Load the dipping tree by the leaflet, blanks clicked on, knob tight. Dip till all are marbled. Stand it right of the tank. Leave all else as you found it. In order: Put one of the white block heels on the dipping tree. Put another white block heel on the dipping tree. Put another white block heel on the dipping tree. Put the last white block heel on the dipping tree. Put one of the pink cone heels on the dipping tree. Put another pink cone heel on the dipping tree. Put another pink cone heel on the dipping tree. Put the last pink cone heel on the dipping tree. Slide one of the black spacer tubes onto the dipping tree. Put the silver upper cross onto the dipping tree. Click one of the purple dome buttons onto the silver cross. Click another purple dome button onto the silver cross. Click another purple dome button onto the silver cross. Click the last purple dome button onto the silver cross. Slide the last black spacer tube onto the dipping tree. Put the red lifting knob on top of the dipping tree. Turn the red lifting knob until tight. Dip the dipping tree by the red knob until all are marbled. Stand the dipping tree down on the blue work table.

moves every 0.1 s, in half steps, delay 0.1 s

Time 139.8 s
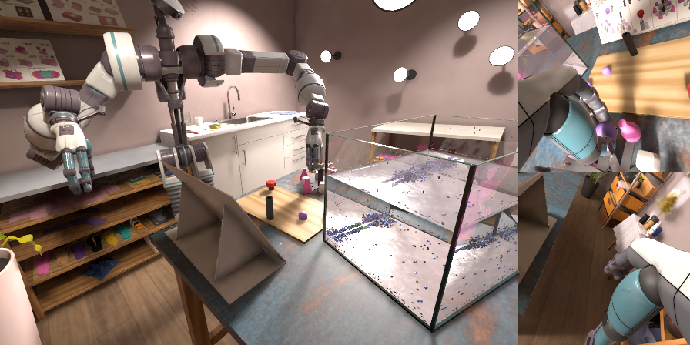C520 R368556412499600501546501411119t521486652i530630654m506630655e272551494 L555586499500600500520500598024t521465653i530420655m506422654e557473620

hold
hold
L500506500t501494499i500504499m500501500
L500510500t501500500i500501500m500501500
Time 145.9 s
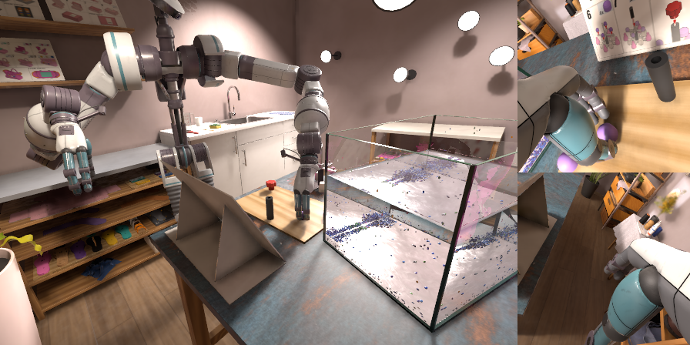C520 R368556412499600501546501411119t521486652i530630654m506630655e272551494 L533609436500600500522500598034t522468654i530414655m506414654e561498556

L499504502t500495500i500505500m500505500
Lt500496500i500505500m500505500
Lt500500499i500501500m500505500
Lm500505500
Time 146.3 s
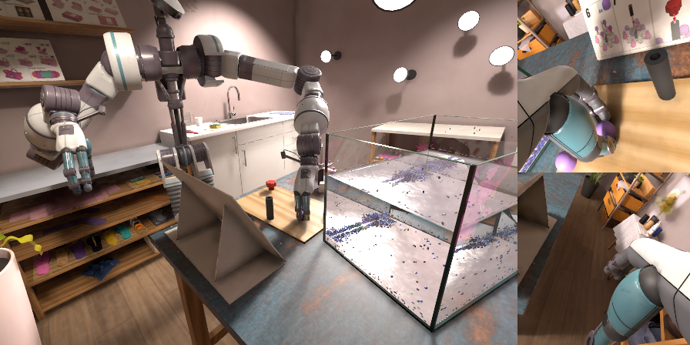C520 R368556412499600501546501411119t521486652i530630654m506630655e272551494 L533610436500600500522500598026t522466654i530418655m506420655e561498557

Lt500496499i500503499m501500500
Lt500491499i500506499m500500499
Lt500488498i500507499m500500499
Lt501490498m500502499
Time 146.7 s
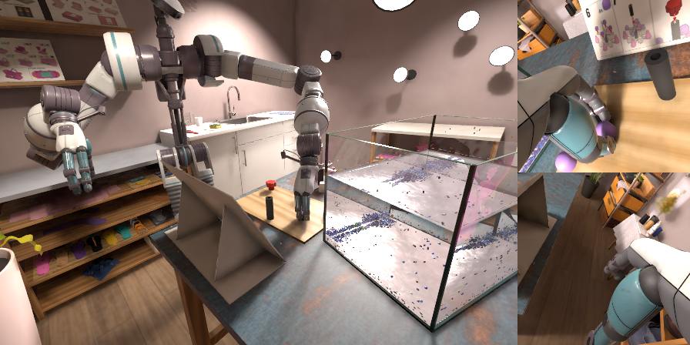C520 R368556412499600501546501411119t521486652i530630654m506630655e272551494 L533610436500600500522500598025t521464653i530419655m506420654e561498556

Lm500503499
hold
L500494500
L504456507
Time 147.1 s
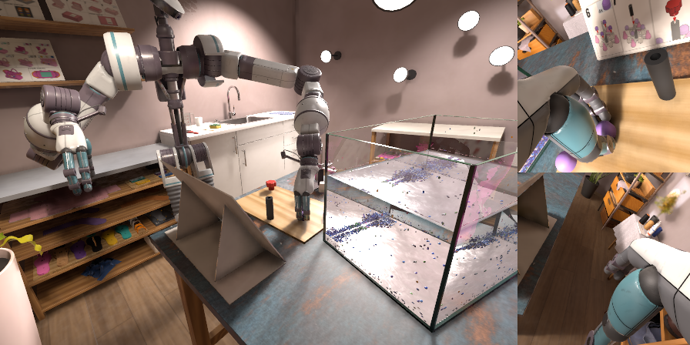C520 R368556412499600501546501411119t521486652i530630654m506630655e272551494 L533610436500600500522500598024t521464653i530419655m506420654e561498557

L512414516e515450535
L529404539500502500500
L543420562502504501500t501490498i500508498
L556442577502506501500t501488497i500509497m500504499
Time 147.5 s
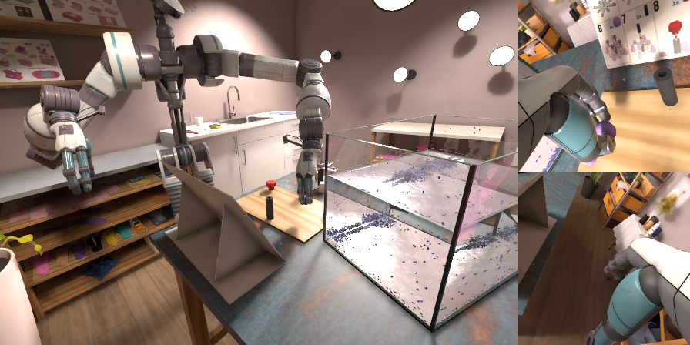C520 R368556412500600501546501411119t521486652i530630654m506630655e272551495 L538592443501600500523500597024t521464653i530419655m506420654e564487568

L563452581499506502500
L565464586501506502500
L567472589
L568476591502504501500t502488497i499508498
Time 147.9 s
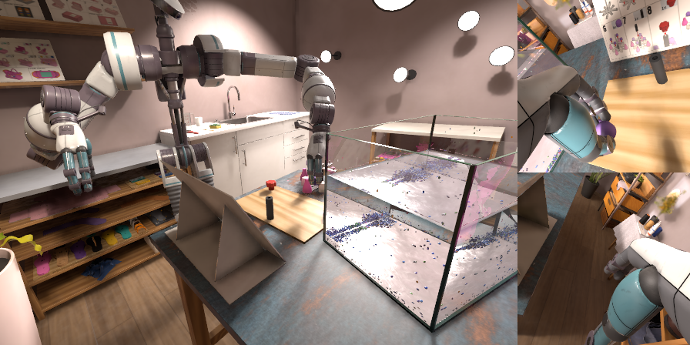C520 R368556412500600501546501411119t521486652i530630654m506630655e272551495 L552584461500600500527500596024t521464653i530419654m505421654e565481588

L568482591502506501500
L568486591500506500500
L569488589500504500500
L570492592502504501500
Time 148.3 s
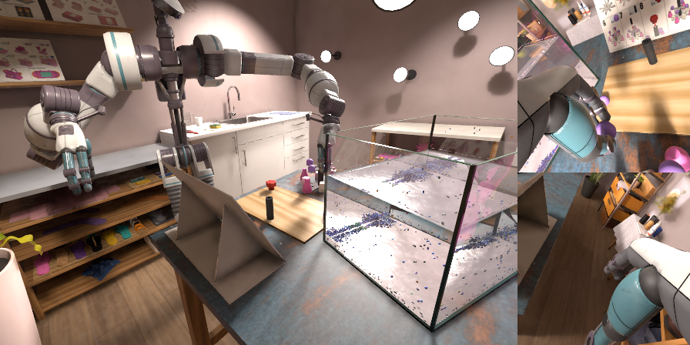C520 R368556412500600501546501411119t521486652i530630654m506630655e272551495 L566580480501600499530500595024t522464653i530419655m505421654e562477605

L567496587502506501500
L555506571
L538514552502502501500
L520514526502502501500
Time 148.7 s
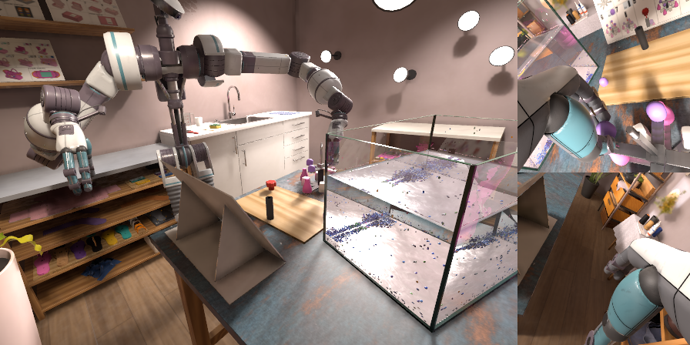C520 R368556413500600501546501411119t521486652i530630654m506630655e272551495 L578581496500600500533500594024t522464653i530419655m505421654e559474614

L508506508
hold
hold
hold
hold
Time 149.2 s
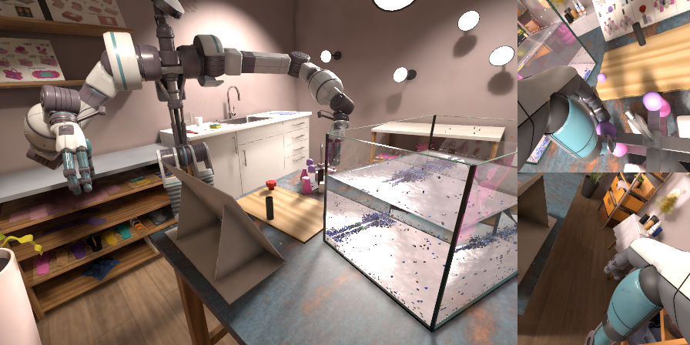C520 R368556412499600501546501411119t521486652i530630654m506630655e272551495 L579582497500600500534500594024t522464653i530419655m505421654e559474614

hold
L500498500
hold
hold
hold
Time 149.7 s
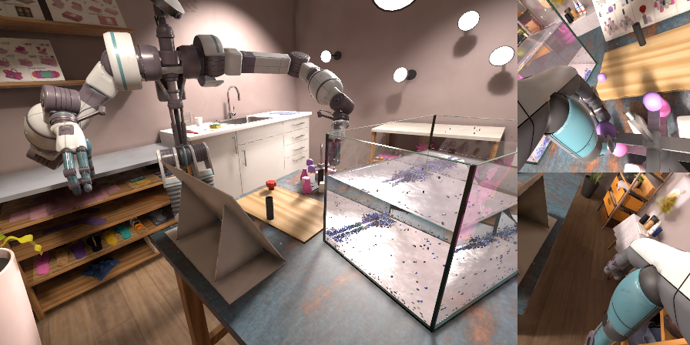C520 R368556412499600501546501411119t521486652i530630654m506630655e272551495 L579581497500600500534500594024t522464653i530419655m505421654e559474614

L498508501
L497516503
L499518502
L501514498
L501514498
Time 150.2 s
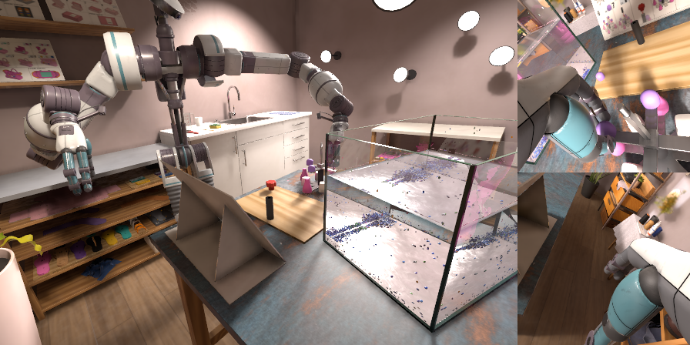C520 R368556412499600501546501411119t521486652i530630654m506630655e272551495 L579584497500600500534500594024t522464653i530419655m505421654e559475613

L498514499
L498510501
hold
hold
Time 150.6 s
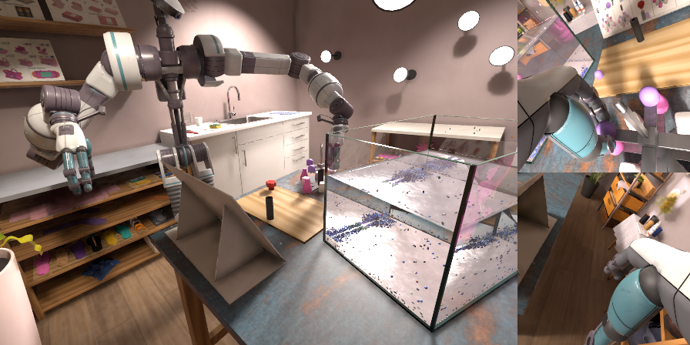C520 R368556412499600501546501411119t521486652i530630654m506630655e272551495 L578586497500600500534500594024t522464653i530419655m505421654e559476612

hold
L500502500t500494499i500504499m500501500
L500506500t500501500i500501500m500501500
Li500499500m500499500
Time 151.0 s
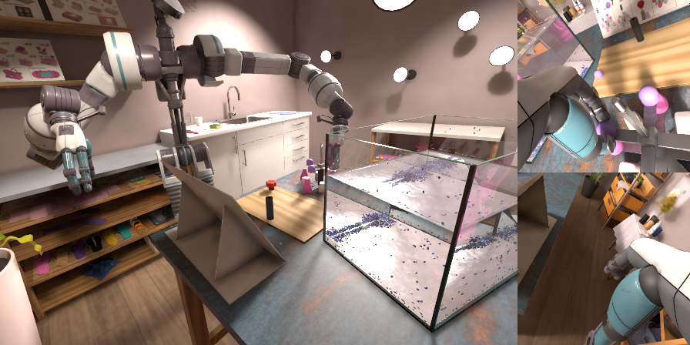C520 R368556412499600501546501411119t521486652i530630654m506630655e272551495 L578587497500600500534500594025t522465654i530419655m505421655e559476612

hold
Lt501500500i500499500m500498500
Lt500501500i500499500
Lt500505500i500495500m500494500
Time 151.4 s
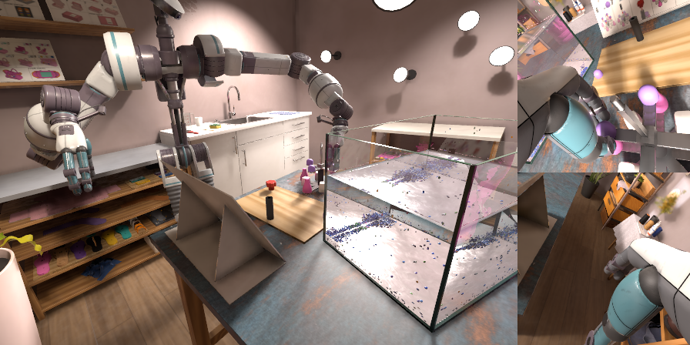C520 R368556412499600501546501411119t521486652i530630654m506630655e272551495 L578587497500600500534500594028t522466654i530417655m505419655e559476612

L500496500t500506500i500494500
L498478499t500504500i500496500
L498460501t500495500i500504500m501503500
L498468501t500490500i500509500m501507500
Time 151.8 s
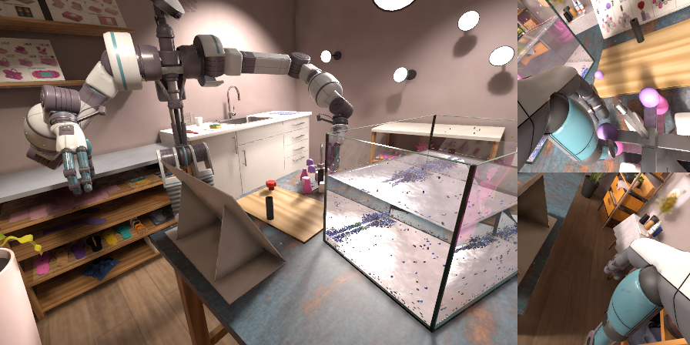C520 R368556412499600501546501411119t521486652i530630654m506630655e272551495 L578583497500600500534500594036t522470654i530413655m505414655e559475614

L499492502t500488500i500511500m500510500
Lt500494500i500511500m500511500
L501504498t500495500i500506500m500505500
Lt500499499i500502499m500501499
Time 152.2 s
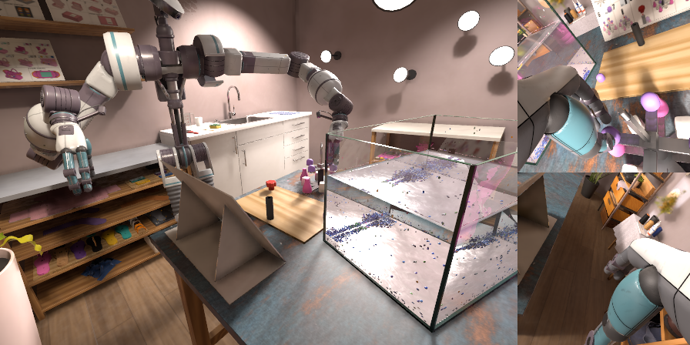C520 R368556412499600501546501411119t521486652i530630654m506630655e272551495 L578582497500600500534500594014t522460654i530426655m506426655e559474614

Lt501487496i500508497m500503498
Lt500498500i500502500m500502500
L500502500t500493498i500504499m500502500
L500516500t502482493i499512496m500506498
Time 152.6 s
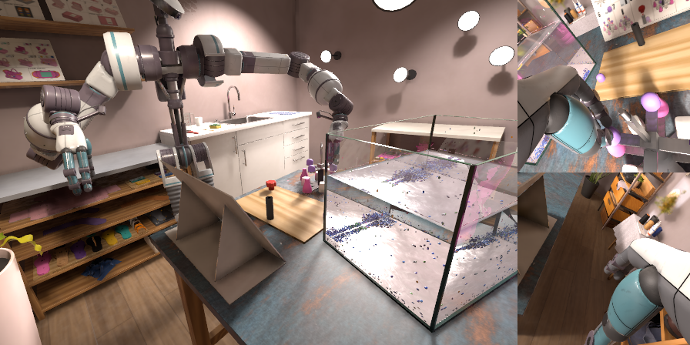C520 R368556412499600501546501411119t521486652i530630654m506630655e272551495 L578582497500600500534500594005t522454652i530429654m506428654e559475614

L500530500t499503501i500498501m500500501
L500536500m500499501e507502483
L499544502t499510504e508504479
L499544504t500508502m500497502e504508485
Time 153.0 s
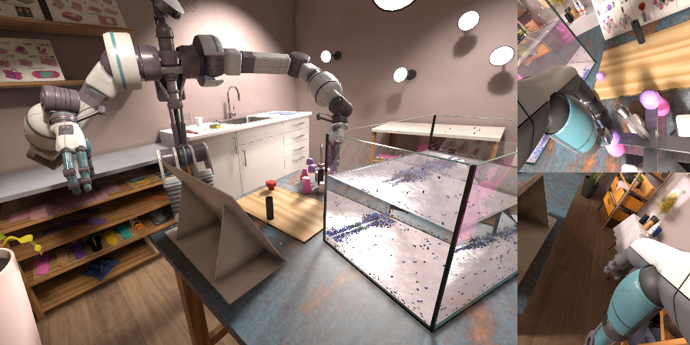C520 R368557413500600501546501411119t521486652i530630654m506630655e272551495 L578585497501600500533500594004t521454653i530428655m506431652e560475612

Lt500506502m500496504
Lm500495505
Lm500494505
L500532506t500508502i500498500m500490506
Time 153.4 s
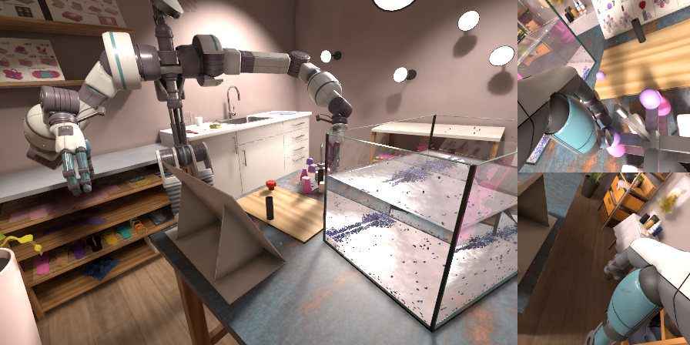C520 R367557413500600501546501411119t521486652i530630654m506630655e272551495 L578585497502600499533500594005t521455653i530428655m506431652e560475612

L498502506t500512502i500494500m500485506
L496470501t500510502i500499500m500488506
L486454467499498502500t500507500i500497500m500485505
L476452429498496501500t500502499i500495500m500496499
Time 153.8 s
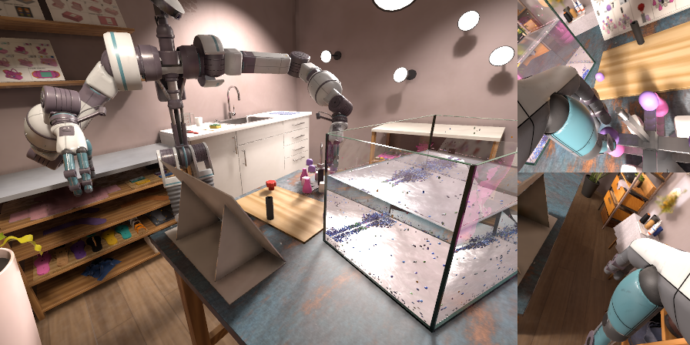C520 R369556412499600501546501411119t521486652i530630654m506630655e272551494 L577580495501600500533500594023t521465655i530425655m506418658e559474613

L461476406499496502500t500504498i500491499m500496497
L460494396502494501500t500506499i500489500m500496497
L463504394502494501500t500507500i500491500m500494499
L464510397500494500500i500494500e517514415
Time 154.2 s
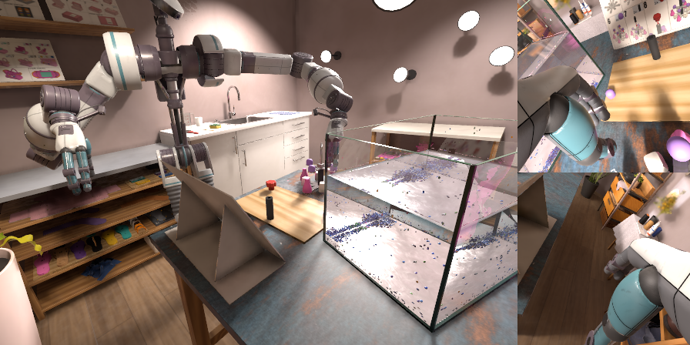C520 R368556412499600501546501411119t521486652i530630654m506630655e272550495 L569577474500600501529500596038t521471653i530413655m506412655e563478599

L463516401t500503500m500498500e515512415
L463520401498496499500e510516410
L462530403498494499500
L464534403498494499500
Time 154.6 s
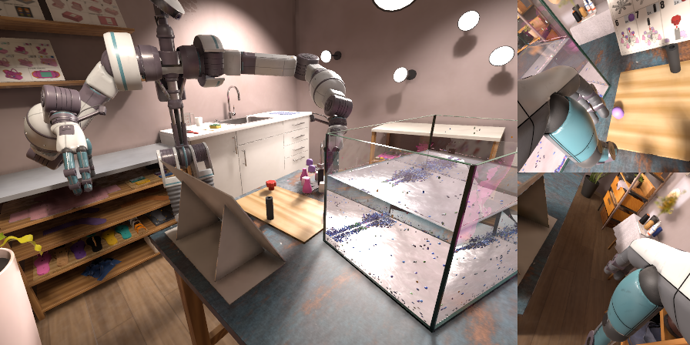C520 R368556412499600500546501411119t521486652i530630654m506630655e272550494 L562581452500600500526500597043t521474653i530410654m506411655e565481580

L466556412500496500500
L470566421498496499500
L479574442499496498500e491534427
L487574465e490530445
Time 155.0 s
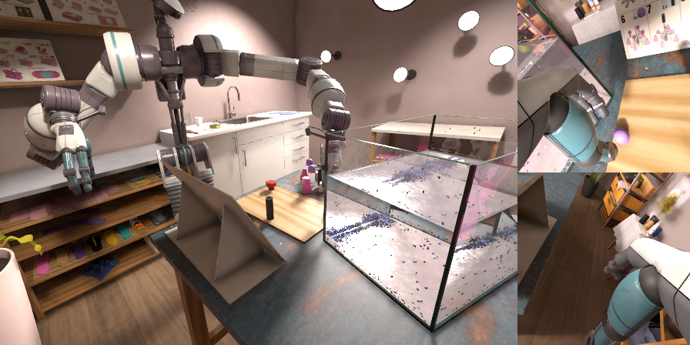C520 R368556412499600501546501411119t521486652i530630654m506630655e272551494 L555594436499600500523500597043t521474653i530410654m506410655e564488561

L494550486
hold
hold
hold
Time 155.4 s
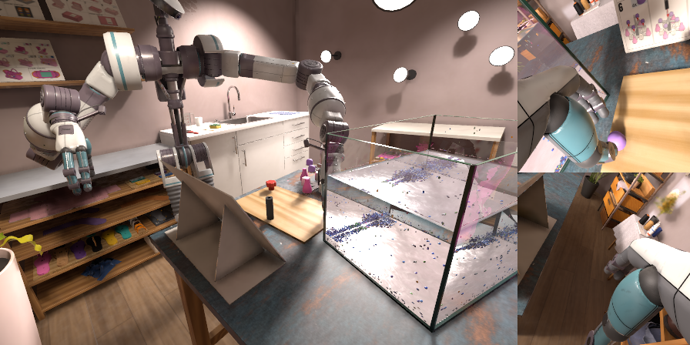C520 R368556412499600501546501411119t521486652i530630654m506630655e272551494 L554599434500600500522500597043t521474653i530410654m506410655e563491558

hold
hold
L501502498
hold
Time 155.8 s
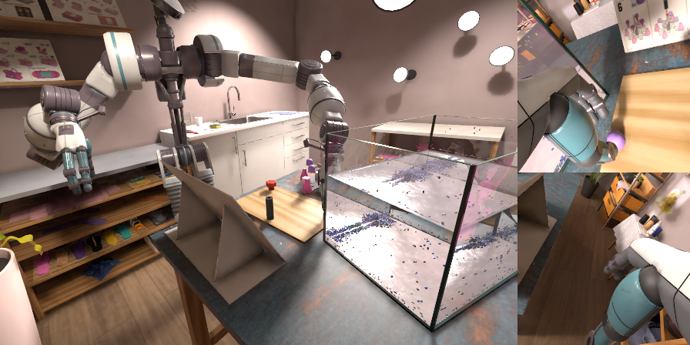C520 R368556412499600501546501411119t521486652i530630654m506630655e272551494 L554600434500600500522500597043t521474653i530410654m506410655e563491558

L500502500
hold
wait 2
L500532500499498502500
L502560501t500497500i500501500m500502500
